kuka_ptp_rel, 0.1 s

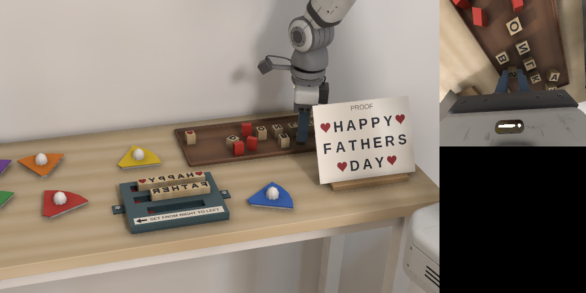R joints -12 41 107 0 32 -43, 570 110 29, 1 0 -100, 83 -56 0, 19. Torso joints 497. Base. Camera -492 886 743, 76 -41 -50, -47 -88 1

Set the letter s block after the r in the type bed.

PTP_REL {A1 0.00, A2 -0.92, A3 0.09, A4 0.00, A5 0.80, A6 0.00}
GRIP(0.0)
